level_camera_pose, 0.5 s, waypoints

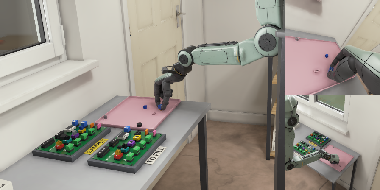R 33 546 1473, -19 98 -8, -46 -2 89, 6, tips 20 38 149, 21 74 151, 8 53 89, -13 49 79. Camera 576, -3 32 95, 100 9 0
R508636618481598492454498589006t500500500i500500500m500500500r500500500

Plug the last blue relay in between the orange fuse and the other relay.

R505633614480598494461498592000t502516494i503484494m500500494r500500494
